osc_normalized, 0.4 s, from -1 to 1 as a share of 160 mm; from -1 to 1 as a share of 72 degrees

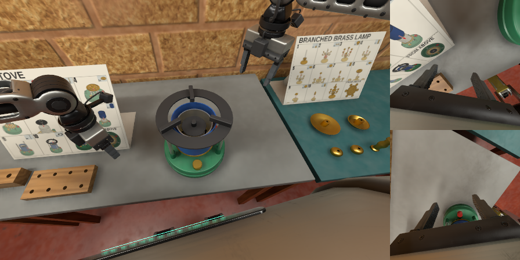R 463 -299 233, 0 0 -100, -88 -48 0, 80. L 390 196 112, 0 1 -100, -80 -60 -1, 80. Base. Head -14 55. Camera 110 -17 521, 55 -14 -82, -24 -97 0

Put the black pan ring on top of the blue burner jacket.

done
